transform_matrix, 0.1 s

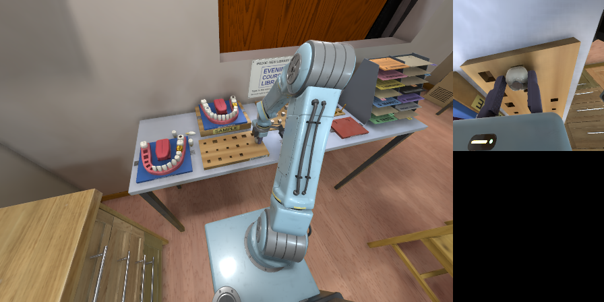R 489 -131 956, 0 0 -100, -100 -1 0, 38. Base. Head -14 51. Camera 14 166 1534, 61 -16 -78, -25 -97 0
matrix: 0.009 -1.000 -0.005 0.489 -1.000 -0.009 0.001 -0.131 -0.001 0.005 -1.000 0.956; gripper: 0.038
base: 0.000 0.000 0.000
head: -0.251 0.890

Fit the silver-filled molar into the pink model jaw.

matrix: 0.010 -1.000 -0.004 0.489 -1.000 -0.010 0.000 -0.131 0.000 0.004 -1.000 0.957; gripper: 0.026
